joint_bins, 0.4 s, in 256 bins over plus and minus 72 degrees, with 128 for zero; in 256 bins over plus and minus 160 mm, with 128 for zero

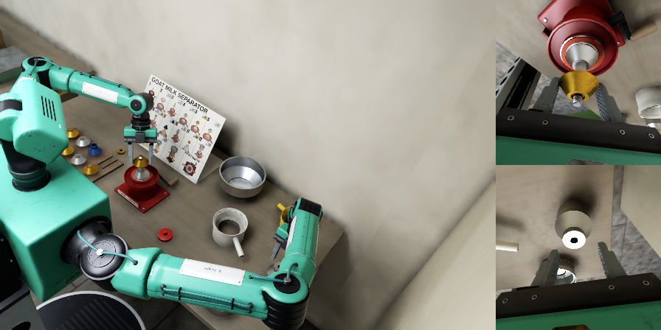R joints 109 66 -122 92 -77 90 -159, 529 -488 108, -27 -1 -96, 3 -100 0, 58. L joints 93 46 -94 112 115 -79 109, 473 128 164, -30 -30 -91, 72 -70 0, 56. Torso joints 567. Base. Camera -201 -720 1171, 63 38 -67, 62 -77 15

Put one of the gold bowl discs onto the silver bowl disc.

127 128 128 128 128 127 128 135 121 127 123 127 121 135 126 122 131 128 128 128
